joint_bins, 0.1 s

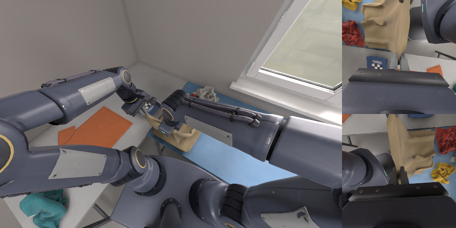R joints -72 24 -12 109 -10 52 -11, 263 109 1090, 15 18 -97, 97 -23 11, 7. L joints 38 -15 28 124 1 65 -113, 292 241 1090, 7 -22 -97, -98 18 -11, 6. Torso joints 554. Base. Camera 39 23 1555, 53 18 -83, 32 -95 0

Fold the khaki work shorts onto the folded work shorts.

127 130 129 131 129 124 130 12 128 128 125 132 128 126 124 9 128 128 128 128
